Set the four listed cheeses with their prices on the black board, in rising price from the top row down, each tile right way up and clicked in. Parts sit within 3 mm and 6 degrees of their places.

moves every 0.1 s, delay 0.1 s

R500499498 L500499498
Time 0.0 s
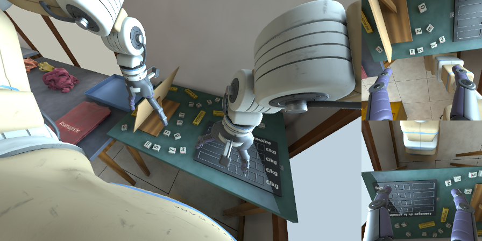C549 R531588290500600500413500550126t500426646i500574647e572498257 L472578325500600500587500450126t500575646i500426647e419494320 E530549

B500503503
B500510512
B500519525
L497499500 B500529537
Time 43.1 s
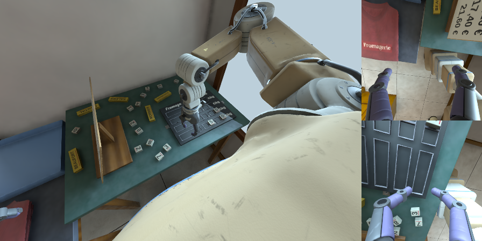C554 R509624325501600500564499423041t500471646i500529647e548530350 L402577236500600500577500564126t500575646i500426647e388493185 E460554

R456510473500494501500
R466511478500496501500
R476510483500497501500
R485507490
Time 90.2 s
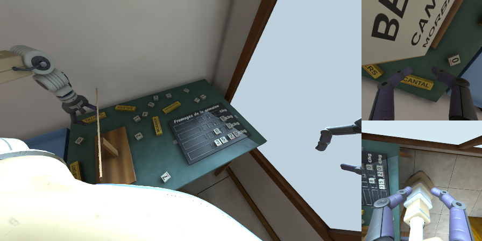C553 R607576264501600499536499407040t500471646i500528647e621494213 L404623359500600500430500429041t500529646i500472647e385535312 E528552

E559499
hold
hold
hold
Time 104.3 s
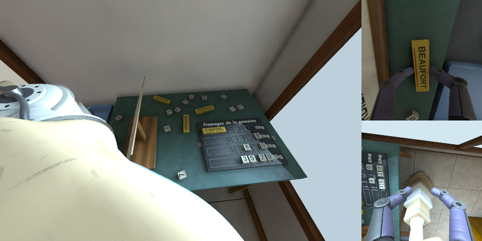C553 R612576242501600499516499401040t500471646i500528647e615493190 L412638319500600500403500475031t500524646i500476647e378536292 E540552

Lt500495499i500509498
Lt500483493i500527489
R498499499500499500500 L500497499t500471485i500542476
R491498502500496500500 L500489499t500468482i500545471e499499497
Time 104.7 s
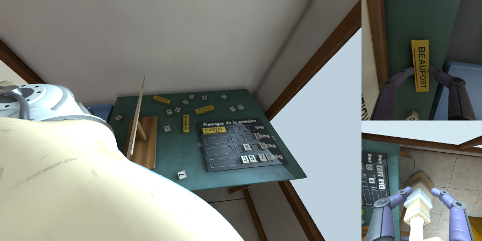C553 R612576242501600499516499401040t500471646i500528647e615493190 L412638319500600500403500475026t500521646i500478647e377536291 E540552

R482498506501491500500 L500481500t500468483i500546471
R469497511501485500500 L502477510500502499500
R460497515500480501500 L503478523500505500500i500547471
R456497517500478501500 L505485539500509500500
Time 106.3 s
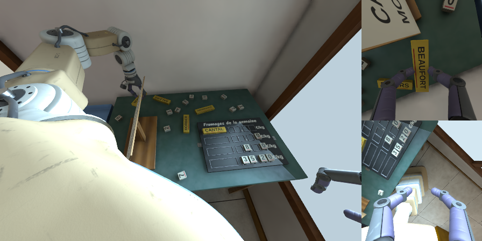C553 R581574254500600500564500423040t500471646i500528647e605487206 L442623392501600498407501537025t500520645i500478646e420538344 E540552

L561496514502513501500
L562496503501513500500
L561496490501513500500
L557496476501513500500e523492499
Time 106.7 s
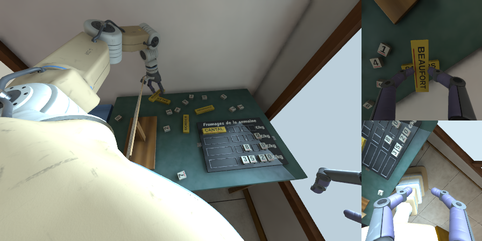C553 R580574254500600500564500423040t500471646i500528647e605487206 L472622396500600500418500557025t500520645i500478646e448536350 E540552

L552496463500514500500e512490501
L544496452500514499500e503491498
L535496446500513499500e499492499
L529495442500512499500e501489499
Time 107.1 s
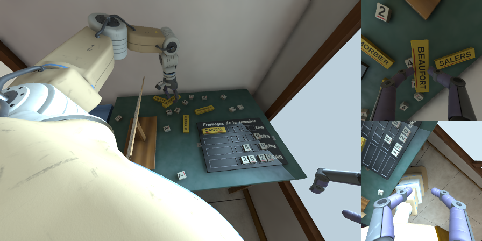C553 R580575254500600500564500423040t500471646i500528647e605487207 L490621380500600500430499571025t500520645i500478646e450533350 E540552

L524496440499512500500e507490499
L522496438499513500500
L522496436499513499500
L522496436499513499500e524491497
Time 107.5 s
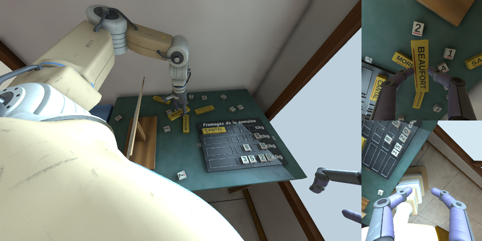C553 R580575254500600500564500423040t500471646i500528647e605487207 L501620354500600501445499584025t500520645i500478646e452529350 E540552

L521496438499512500500e533490495
L520496438499512500500e537496493
L521496438499512500500e543500489
L521496440499512500500e546499485
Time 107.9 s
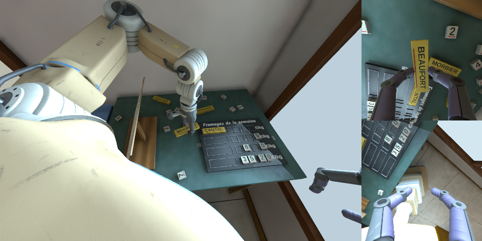C553 R580575254500600500564500423040t500471646i500528647e605487207 L512619323500600501464499593025t500520645i500478646e470526346 E540552

L519497446499511500500e543499483
L515497456499509500500
L512498466499507500500
L508498478499504500500
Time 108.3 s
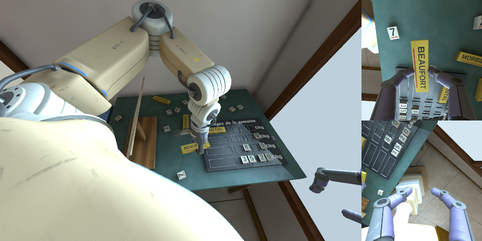C553 R580575255500600500564500423040t500471646i500528647e604487207 L519619304500600501478499597025t500520645i500478646e487526339 E540552

L504498489499502500500
L501499495
L499499499
hold
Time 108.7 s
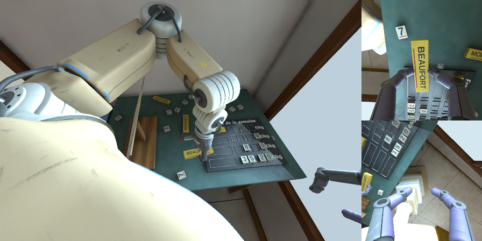C553 R580575255500600500564500423040t500471646i500528647e604487207 L520619301500600500479500598025t500520645i500478646e489526337 E540552

Lt500470485i500547470
hold
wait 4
B503497498
B510490495
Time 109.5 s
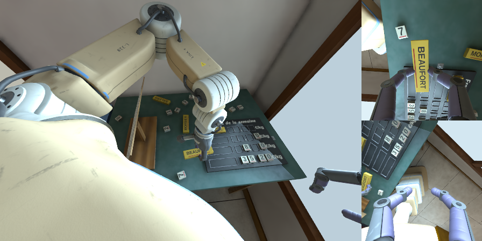C553 R580575255500600500564500423040t500471646i500528647e605487207 L520618301500600500479500598025t500520645i500478646e490526337 E540552

B519480491
B528470487
B533465484
B534463483
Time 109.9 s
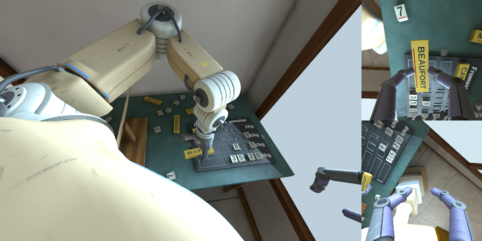C553 R581575255500600500564500423040t500471646i500528647e603487208 L521619301500600500479500598025t500520645i500478646e487526337 E540552

R497498498500500500500 B532465485
B526472488
B517482491
B508492496
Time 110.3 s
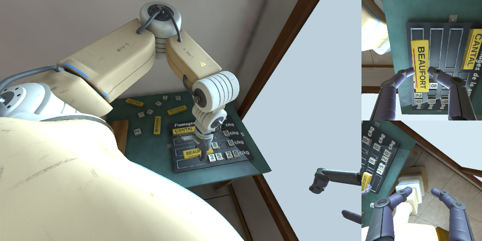C553 R579575254500600500564501423040t500471646i500528647e601487207 L519619301499600500479500598025t500520645i500478646e485526337 E540552

hold
R497498500
L499499500
hold
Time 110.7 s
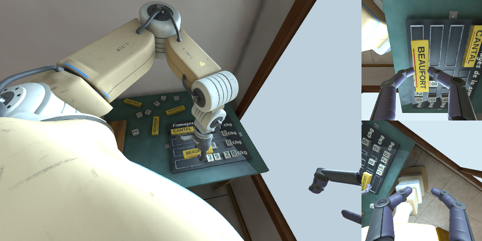C553 R580575254500600500564500423040t500471646i500528647e605487207 L520618301500600500479500598025t500520645i500478646e489526337 E540552

hold
hold
hold
L492508496500501500500
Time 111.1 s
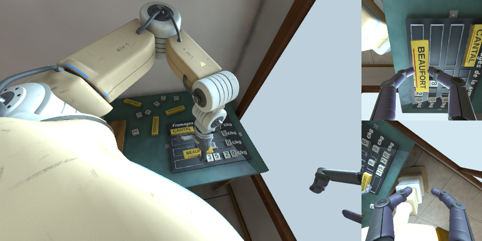C553 R580575254500600500564500423040t500471646i500528647e604487207 L520619301500600500479500598025t500520645i500478646e489526337 E540552

L485517492500502500500
L481522490500502500500
L481522490500502500500
L486516492500502500500
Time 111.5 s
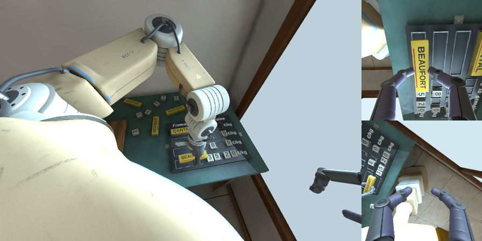C553 R580575254500600500564500423040t500471646i500528647e605487207 L514627298499600500482500598025t500520645i500478646e489531338 E540552

L492508495
L496503497
hold
hold
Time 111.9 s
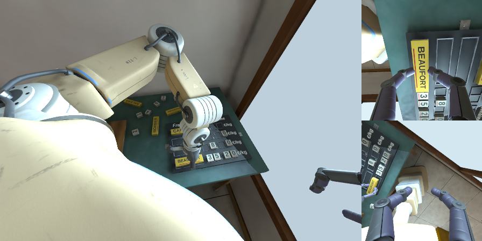C553 R580575255500600500564500423040t500471646i500528647e605487207 L511631297500600500483500599025t500520645i500478646e490536338 E540552

L500503500
L501507500
L500507500
L499506500
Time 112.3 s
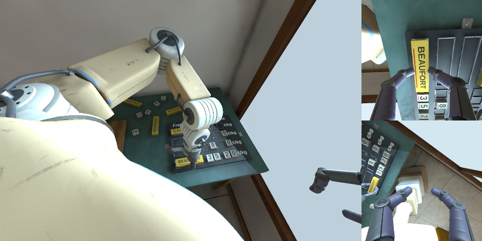C553 R580575255500600500564500423040t500471646i500528647e605487207 L511633297499600500483500599025t500520645i500478646e490538338 E540552

L499506499
L499506499
L499508499
L499511500
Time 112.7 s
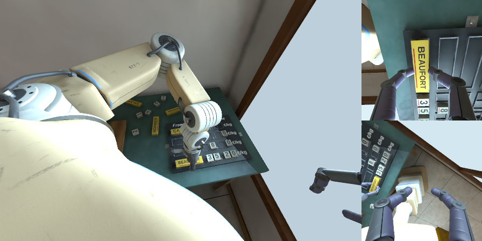C553 R580575255500600500564500423040t500471646i500528647e605487207 L511636297500600500483500599025t500520645i500479646e490540338 E540552

L499510500t500469483i500546472
hold
L499510500500500500500
hold
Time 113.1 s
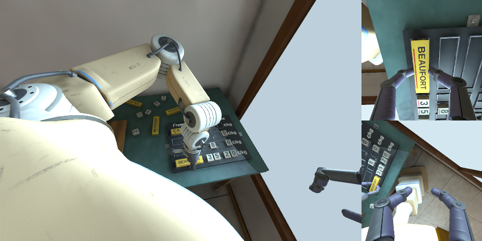C553 R581575255500600500564500423040t500471646i500528647e605487208 L512636297500600499483501599025t500520644i500479645e490541338 E540552

L499509500t500475490i500536483
L499504500t500491497i500514496
L499500499t500501500i500500501
L499498499t500504500i500498500
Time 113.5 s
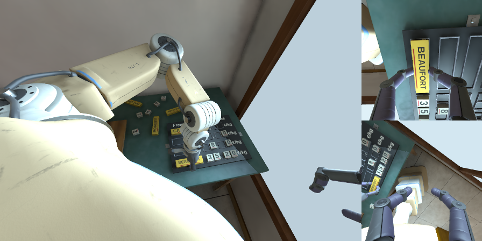C553 R581575255500600500564500423040t500471646i500528647e605487208 L512636297500600499483501599026t500521644i500478645e489541338 E540552

L499496499t500504500i500497500
L499489499
L498483500500499500500t500501500
L494481508500494500500t500501500i500498500
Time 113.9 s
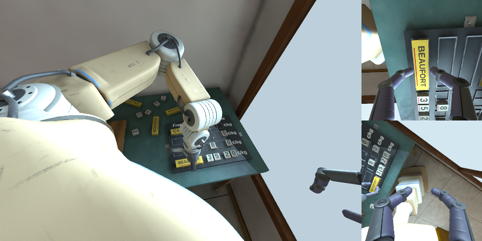C553 R580575255500600500564500423040t500471646i500528647e605487207 L511633297500600499483501599033t500525644i500475645e490539338 E540552

L488481518500487500500t500502501i500498501e478482512
L480484528500479500500t500503501i500498501e465482518
L471487537500472500500i500498501e450488521
L463491539500469500500t500502501e441494519
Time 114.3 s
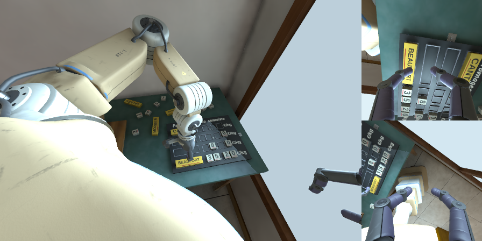C553 R580575255500600500564500423040t500471646i500528647e605487207 L505627307500600499460501591038t500527645i500473646e480533343 E540552

L457493539500466500500
L454495536500466501500
L450497533500465501500
L449498531501464501500
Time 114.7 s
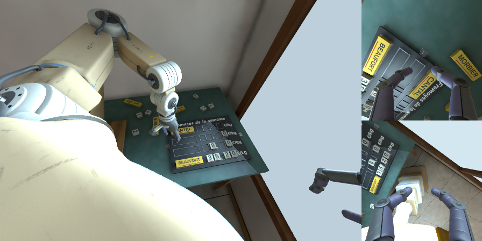C553 R580575254500600500564500423040t500471646i500528647e605487207 L486624323500600499420501559040t500529646i500472647e451530350 E540552

L448501527501465501500
L446503524500465500500
L446505520500466500500
L447509514501467501500
